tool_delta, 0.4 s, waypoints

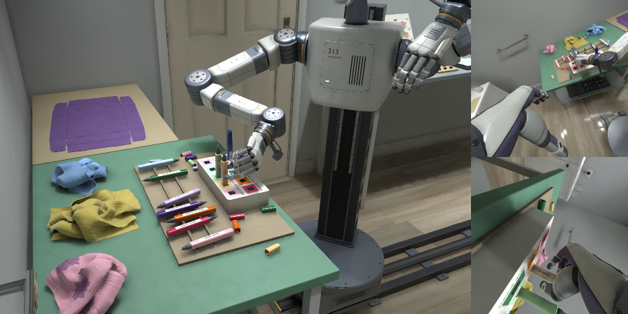R -25 560 1022, -90 35 -26, 29 4 -96, 15, tips 15 26 124, 15 68 125, 7 43 69, -10 41 63, -22 40 57. L 434 294 1011, 0 98 21, 79 -12 59, 96, tips 15 12 123, 21 -106 124, 4 -106 125, -13 -107 122, -28 -104 102. Base. Camera 1456, 0 45 89, 100 0 0

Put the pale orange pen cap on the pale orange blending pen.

R475499491t500500500i500500500m499500504r500500502l501499502 L500500500 B500500500
